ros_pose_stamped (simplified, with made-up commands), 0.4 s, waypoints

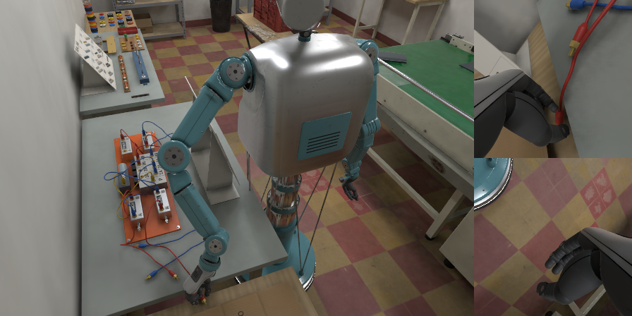R -22 -415 569, -68 -22 -70, 73 -11 -67, 25, tips 15 27 124, 21 67 125, 4 67 126. L -333 478 783, -19 -13 -97, 28 -96 8, 13, tips 15 -27 124, 15 -67 125, 6 -43 74. Base. Camera -797 554 1795, 69 -28 -67, -36 -93 2
right_pose: {position: {x: -0.0217, y: -0.4153, z: 0.5692}, orientation: {x: -0.659, y: -0.645, z: 0.347, w: 0.171}}
right_gripper: {position: 0.0250}
right_thumb: {thumb_x: 0.0151, thumb_y: 0.0268, thumb_z: 0.1241}
right_index: {index_x: 0.0211, index_y: 0.0665, index_z: 0.1252}
right_middle: {middle_x: 0.0042, middle_y: 0.0672, middle_z: 0.1256}
left_pose: {position: {x: -0.3328, y: 0.4781, z: 0.7827}, orientation: {x: 0.984, y: 0.134, z: -0.103, w: 0.054}}
left_gripper: {position: 0.0132}
left_thumb: {thumb_x: 0.0151, thumb_y: -0.0267, thumb_z: 0.1241}
left_index: {index_x: 0.0154, index_y: -0.0667, index_z: 0.1252}
left_middle: {middle_x: 0.0063, middle_y: -0.0431, middle_z: 0.0738}
base: {forward: 0.0000, left: 0.0000, turn_left: 0.000}

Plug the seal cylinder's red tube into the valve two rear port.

right_gripper: {position: 0.0253}
right_thumb: {thumb_x: 0.0152, thumb_y: 0.0267, thumb_z: 0.1242}
right_index: {index_x: 0.0210, index_y: 0.0667, index_z: 0.1253}
right_middle: {middle_x: 0.0042, middle_y: 0.0674, middle_z: 0.1250}
left_pose: {position: {x: -0.3318, y: 0.4777, z: 0.7827}, orientation: {x: 0.984, y: 0.134, z: -0.103, w: 0.054}}
left_gripper: {position: 0.0044}
left_thumb: {thumb_x: 0.0151, thumb_y: -0.0320, thumb_z: 0.1241}
left_index: {index_x: 0.0152, index_y: -0.0604, index_z: 0.1253}
left_middle: {middle_x: 0.0063, middle_y: -0.0432, middle_z: 0.0740}
base: {forward: 0.0001, left: 0.0000, turn_left: 0.000}
